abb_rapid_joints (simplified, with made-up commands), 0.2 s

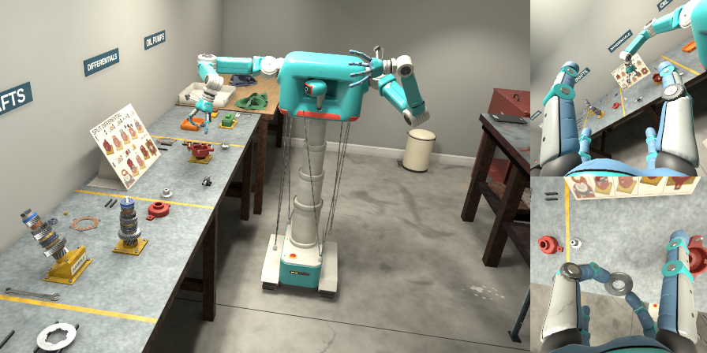R joints 34 88 -34 106 69 -84 -109, 434 -545 248, 22 -30 -93, -69 62 -36, 32, tips 0 -23 112, 85 0 117, 0 23 111, -76 0 122. L joints 55 41 -3 108 -66 71 -103, 416 116 566, 2 -99 -14, -99 -4 12, 126, tips 0 73 123, 73 0 123, 0 -73 123, -73 0 123. Torso joints 556. Base. Camera 2356 1 957, -90 -10 -43, -14 99 6
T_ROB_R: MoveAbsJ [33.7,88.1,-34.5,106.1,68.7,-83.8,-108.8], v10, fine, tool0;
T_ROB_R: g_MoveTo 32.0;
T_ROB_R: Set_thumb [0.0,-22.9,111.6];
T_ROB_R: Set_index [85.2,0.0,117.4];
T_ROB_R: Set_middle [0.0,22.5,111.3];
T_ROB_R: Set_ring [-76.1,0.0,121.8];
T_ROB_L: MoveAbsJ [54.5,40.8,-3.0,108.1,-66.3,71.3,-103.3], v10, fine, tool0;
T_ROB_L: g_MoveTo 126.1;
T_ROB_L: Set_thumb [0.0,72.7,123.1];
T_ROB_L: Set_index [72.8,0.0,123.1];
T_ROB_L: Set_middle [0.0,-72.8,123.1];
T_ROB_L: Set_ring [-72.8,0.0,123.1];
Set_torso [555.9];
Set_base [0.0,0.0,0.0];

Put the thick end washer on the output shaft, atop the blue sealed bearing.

T_ROB_R: MoveAbsJ [33.9,87.8,-34.6,105.8,68.6,-84.0,-109.0], v300, fine, tool0;
T_ROB_R: g_MoveTo 17.4;
T_ROB_R: Set_thumb [0.0,-10.4,103.8];
T_ROB_R: Set_index [85.5,0.0,117.4];
T_ROB_R: Set_middle [0.0,3.1,98.8];
T_ROB_R: Set_ring [-76.3,0.0,121.8];
T_ROB_L: MoveAbsJ [54.6,40.7,-3.1,107.8,-66.3,71.4,-103.6], v300, fine, tool0;
Set_base [53.3,0.0,0.0];
